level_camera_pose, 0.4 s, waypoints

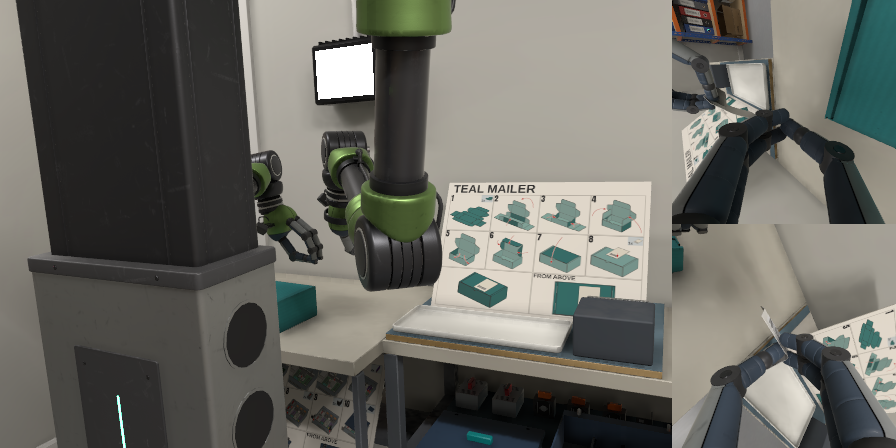R 58 236 1172, 40 67 63, 63 -70 34, 0, tips 0 -7 144, 12 4 146, -12 4 146. L -67 277 1257, 65 67 -37, -52 74 43, 0, tips 0 5 145, 12 -3 146, -12 -3 146. Base. Camera 418, -1 16 99, 100 6 0
R514559543540567563563430534000t500500500i500500500m500500500 L483569564565567463448574543000t500500500i500500500m500500500 B500500500

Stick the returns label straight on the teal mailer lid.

R515559543540567563563430534000t500503499i500498499m500497499 L484569564564567463448574543000t500499500i500501499m500501499 B491545491
